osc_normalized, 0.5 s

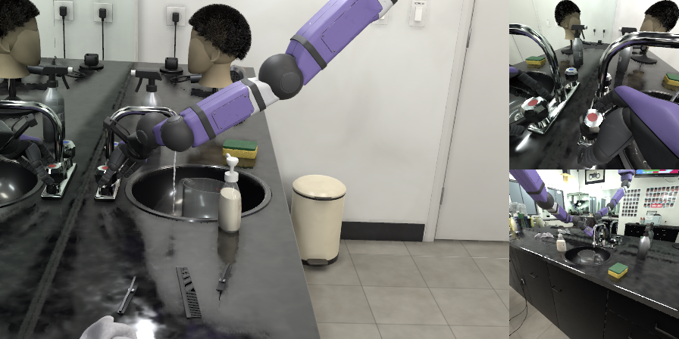R 30 636 62, 4 56 -82, 100 -8 0, 67, tips 15 6 122, 21 88 123, 4 89 123, -13 89 119, -27 89 104. Camera -1613 425 730, 93 -8 -36, -6 -100 6

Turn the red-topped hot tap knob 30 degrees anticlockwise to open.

[0.000, 0.002, -0.005, 0.000, 0.000, 0.000, -0.19, 0.000, 0.048, 0.001, 0.001, -0.068, -0.002, 0.000, -0.052, -0.008, 0.000, -0.060, 0.000, -0.001, -0.040, 0.010]
